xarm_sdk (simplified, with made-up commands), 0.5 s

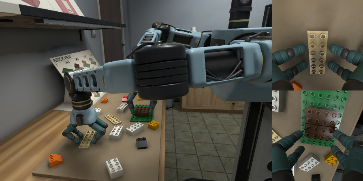R 396 60 860, 4 -4 -100, -98 -20 -3, 58, tips 19 -37 131, 19 37 131, -19 37 131, -19 -37 131. L 558 238 808, 0 0 -100, -98 -18 0, 39, tips 19 27 112, 19 -27 112, -19 -27 112, -19 27 112. Base. Camera 285 691 1157, 19 -93 -32, -98 -19 -4
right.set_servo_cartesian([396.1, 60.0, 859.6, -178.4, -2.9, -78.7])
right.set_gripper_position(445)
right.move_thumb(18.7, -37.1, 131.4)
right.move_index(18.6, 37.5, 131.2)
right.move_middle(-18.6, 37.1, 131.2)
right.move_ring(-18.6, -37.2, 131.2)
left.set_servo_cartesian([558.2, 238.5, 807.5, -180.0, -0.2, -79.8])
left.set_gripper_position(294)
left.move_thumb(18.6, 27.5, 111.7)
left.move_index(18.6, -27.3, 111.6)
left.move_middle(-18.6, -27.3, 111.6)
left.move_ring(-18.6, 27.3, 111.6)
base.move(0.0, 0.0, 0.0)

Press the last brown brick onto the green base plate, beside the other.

right.set_servo_cartesian([396.9, 49.1, 861.5, -179.4, -1.0, -23.8])
right.set_gripper_position(126)
right.move_thumb(18.7, -13.7, 131.5)
right.move_index(18.6, 15.3, 131.3)
right.move_middle(-18.6, 15.4, 131.3)
right.move_ring(-18.6, -15.5, 131.3)
left.set_servo_cartesian([558.1, 238.5, 804.5, -180.0, -0.2, -79.7])
left.set_gripper_position(288)
left.move_thumb(18.6, 27.5, 110.7)
left.move_index(18.6, -27.8, 111.8)
left.move_middle(-18.6, -29.2, 112.5)
left.move_ring(-18.6, 29.9, 113.1)
